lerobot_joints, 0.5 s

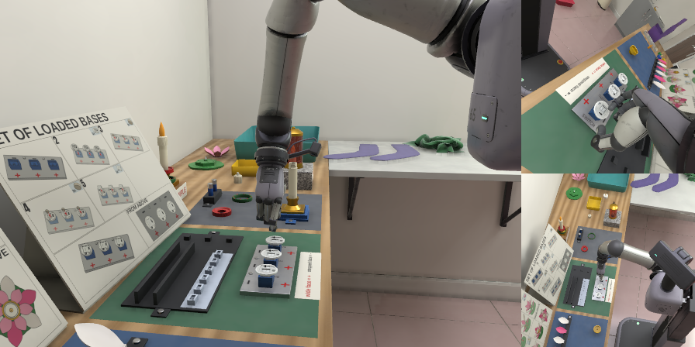R joints 118 -6 -28 107 -104 56 12, 398 -219 56, 0 -17 -98, 1 98 -17, 20, tips 13 17 91, 14 62 92, 5 37 62, -8 34 55. Torso joints 811. Base. Camera 304 532 353, 16 -96 -25, -99 -16 -1
{"j1.pos": 118.0, "j2.pos": -5.7, "j3.pos": -27.7, "j4.pos": 107.2, "j5.pos": -104.4, "j6.pos": 56.0, "j7.pos": 12.3, "grip.pos": 24, "thumb_x.pos": 13.5, "thumb_y.pos": 17.5, "thumb_z.pos": 90.5, "index_x.pos": 13.5, "index_y.pos": 62.3, "index_z.pos": 91.9, "middle_x.pos": 5.2, "middle_y.pos": 36.9, "middle_z.pos": 62.4, "ring_x.pos": -8.5, "ring_y.pos": 33.7, "ring_z.pos": 55.3, "t1.pos": 811.2, "forward.pos": 0.0, "left.pos": 0.0, "turn_left.pos": 0.0}

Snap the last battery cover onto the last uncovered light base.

{"j1.pos": 132.0, "j2.pos": -3.4, "j3.pos": -25.8, "j4.pos": 119.5, "j5.pos": -100.5, "j6.pos": 57.4, "j7.pos": 0.2, "grip.pos": 50, "thumb_x.pos": 12.8, "thumb_y.pos": 2.9, "thumb_z.pos": 97.7, "index_x.pos": 13.1, "index_y.pos": 75.5, "index_z.pos": 97.9, "middle_x.pos": 5.2, "middle_y.pos": 36.9, "middle_z.pos": 62.5, "ring_x.pos": -8.5, "ring_y.pos": 34.2, "ring_z.pos": 55.1, "t1.pos": 811.0, "forward.pos": 0.1, "left.pos": 0.0, "turn_left.pos": 0.0}
